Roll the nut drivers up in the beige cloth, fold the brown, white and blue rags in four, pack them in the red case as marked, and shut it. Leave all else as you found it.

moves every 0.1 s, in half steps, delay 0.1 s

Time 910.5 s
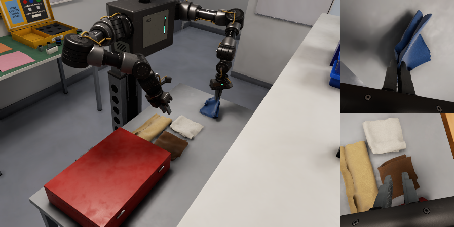C537 R507686497542588520578476442019e421603471 L582713573500600500402500481004e597611623

L482458496
L483458498
L480456497
L480454497e493462498
L480452497
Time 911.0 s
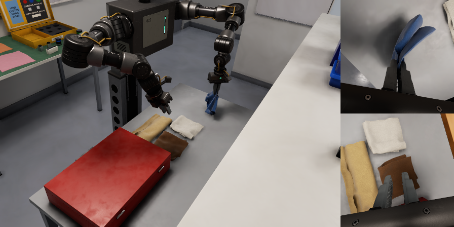C537 R508686497542588520578476442019e421603471 L578702572500600500402500481004e596604623

L482450496
L483454498
L485456496
L486462498
L486466498
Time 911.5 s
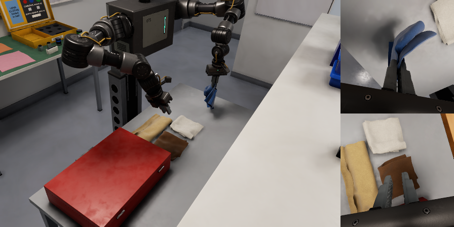C537 R507686497542588520578476442019e421603471 L573690571500600500402500481004e594595622

L492474499
L493478498
hold
L498496501
hold
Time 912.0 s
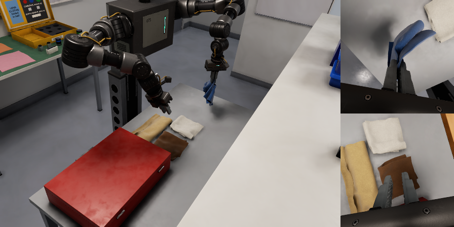C537 R507686497542588520578476442019e421603471 L571684571500600500402500481004e593590622

hold
L500500500
hold
hold
hold
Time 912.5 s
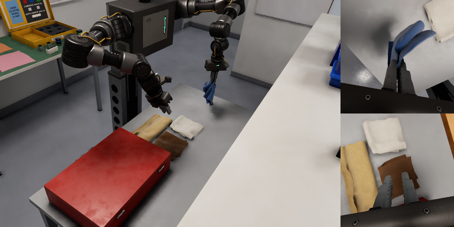C537 R507686497542588520578476442019e421603471 L571684571500600500402500481004e593590623

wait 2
R500492500e500492500 L500492500e498488501
R500476500e500478500 L500476500e498474501
R500458500e498464501 L500458500e498458501
R498448501e498456501 L498446501e500452503
R498452501e500456500 L500452503e501454502
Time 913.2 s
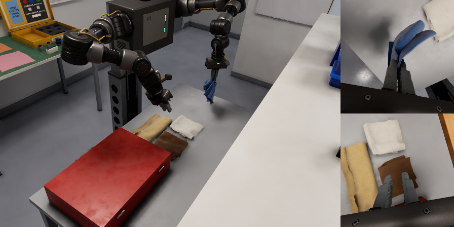C537 R508681497542588520578476442019e421599471 L571680571500600500402500481004e593586623

R500454503e500454500 L500454503e501454502
R500456500e500454500 L500458500e500456500
R500458500e500456500 L502458499e500458500
R500464500e502460499 L500464500e502462499
R500476500e504470499 L498476501e502472499
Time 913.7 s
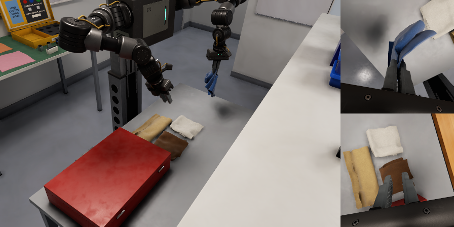C537 R507669497542588520578476442019e421587471 L571668571500600500402500481004e592574623

Le500486497
hold
L502498499
hold
hold
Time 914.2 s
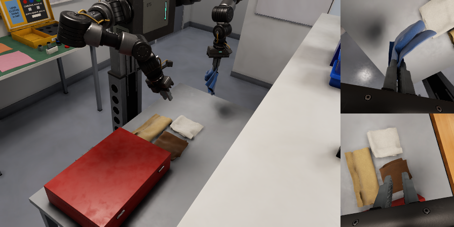C537 R507667497542589520578476442019e421583471 L571665571500600500402500481004e593571622

hold
B499500496
B497500485
B495500468
R494498499 L496498498 B492500453
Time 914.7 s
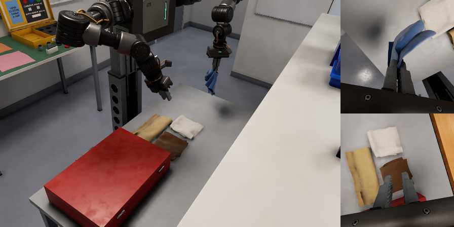C537 R505667497542589519577476440019e418583472 L570665570500600500401500483004e592570621

L492496496 B490501441
R492498500 B489501434
B489501432
L501500501 B489501434
B489501440
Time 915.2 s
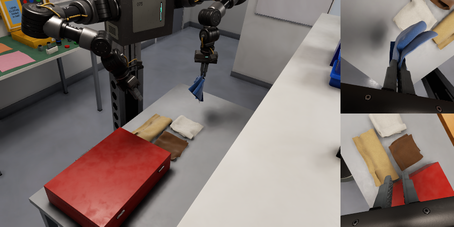C537 R470666493546588509561476425019e381583489 L550664550500600500400500505004e583570595

B491500449
R502500501 B494500464
B497500479
R507502500 L506502501
R510500499 B500500498
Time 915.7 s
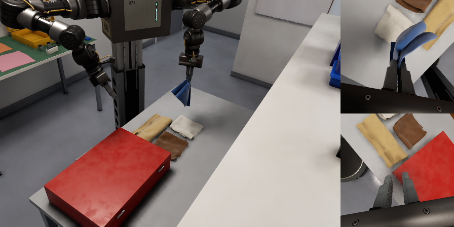C537 R445666496547588501548476416019e356583507 L532664539501600500402501522004e573570577

B500500497
B500500494
B500500492
L496498500500500500500 B500500490
B500500488
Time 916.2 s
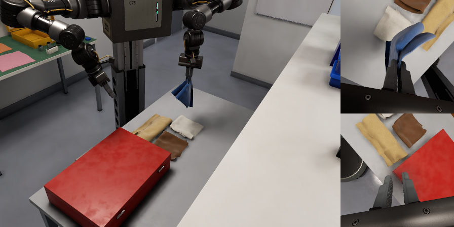C537 R444666496546589501547476415019e354583508 L532665538500600500403500523004e573570576

B500500487
B500500486
B500500485
B500500483
R497500501 B500500483
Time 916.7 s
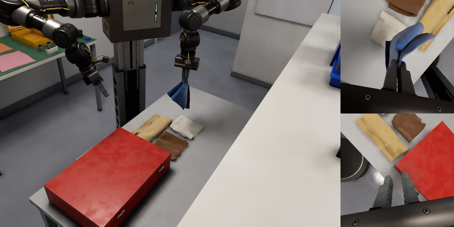C537 R437666497547589498542476413019e348583513 L527665534500600500404500528004e570571570

B500500483
B500500483
B500500483
B500500484
B500500485
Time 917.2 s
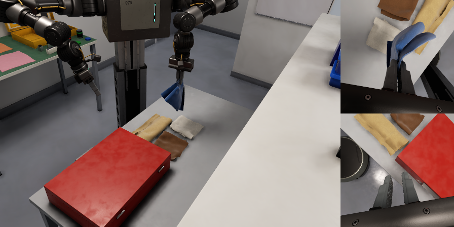C537 R428666498546588495536476410019e340583520 L520665529500600500406500534004e565571562

B500500485
B500500487
B500500489
B500500490
B500500491
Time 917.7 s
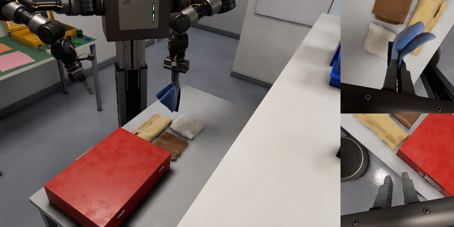C537 R420666500546588493532476408019e334583527 L514665526500600500408500539004e561571557

B500500494
B500500496
hold
hold
hold
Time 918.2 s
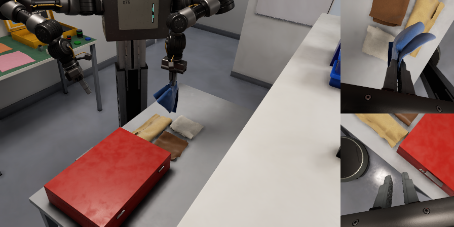C537 R417666501546588492530476407019e332583529 L512665525500600500409500541004e560571554

hold
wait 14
E503500
E518504
E544510
E575518
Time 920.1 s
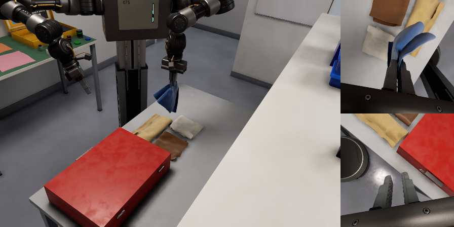C537 R418666501546588492530476408019e332583529 L512665525500600500409500541004e560571554

E605525
E629530
E647534
E657536
E656537
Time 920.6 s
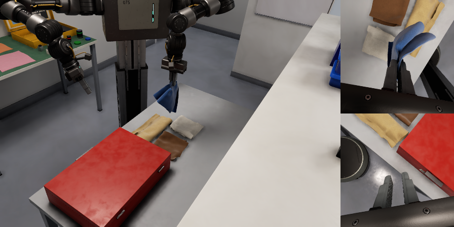C537 R418666501546588492530476408019e332583529 L512665525500600500409500541004e560571554

E648535
E630531
E605524
E574517
hold
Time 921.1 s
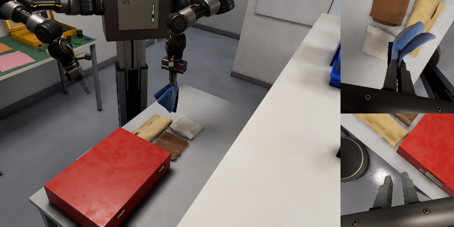C537 R418666501546588492530476408019e332583529 L512665525500600500409500541004e560571554

hold
hold
hold
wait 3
E498500
E483496
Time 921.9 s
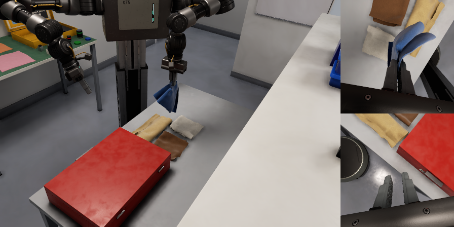C537 R418666501546588492530476408019e332583529 L512665525500600500409500541004e560571554

E457490
E425482
E396476
E370470
E352465
